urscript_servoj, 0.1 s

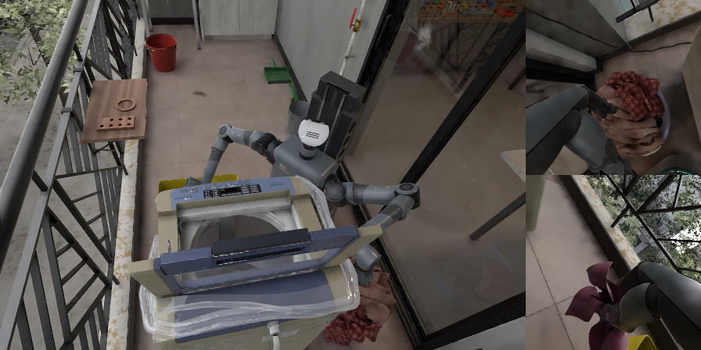R joints -7 72 -29 102 27 -35 53, 488 -470 196, -3 -6 -100, 99 -16 -2, 0, tips 26 42 122, 25 61 126, 6 52 118, -13 46 114. L joints 61 132 -53 125 119 -100 94, 325 450 578, -28 -51 -81, -2 -84 54, 90, tips 17 8 123, 28 -97 126, 6 -101 125, -17 -101 121. Torso joints 100. Base. Camera 999 416 1770, -52 -36 -77, -65 76 9
servoj([-0.1144, 1.2629, -0.5105, 1.7718, 0.4700, -0.6189, 0.9259]) # right
rq_move(255) # right
set_thumb([0.026, 0.042, 0.122]) # right
set_index([0.025, 0.061, 0.126]) # right
set_middle([0.006, 0.052, 0.118]) # right
set_ring([-0.013, 0.046, 0.114]) # right
servoj([1.0604, 2.3069, -0.9296, 2.1849, 2.0823, -1.7460, 1.6333]) # left
rq_move(15) # left
set_thumb([0.017, 0.008, 0.123]) # left
set_index([0.028, -0.097, 0.126]) # left
set_middle([0.006, -0.101, 0.125]) # left
set_ring([-0.017, -0.101, 0.121]) # left
set_torso([0.100])
set_base([0.000, 0.000, 0.0000])

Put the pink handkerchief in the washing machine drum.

servoj([-0.1121, 1.4543, -0.4894, 1.9134, 0.6000, -0.6900, 0.8998]) # right
rq_move(254) # right
set_thumb([0.026, 0.049, 0.120]) # right
set_index([0.024, 0.055, 0.125]) # right
set_middle([0.006, 0.046, 0.115]) # right
servoj([1.0610, 2.3070, -0.9291, 2.1839, 2.0830, -1.7469, 1.6329]) # left
set_thumb([0.017, 0.008, 0.124]) # left
set_index([0.029, -0.101, 0.125]) # left
set_ring([-0.018, -0.101, 0.121]) # left
set_base([0.000, 0.000, 0.0003])
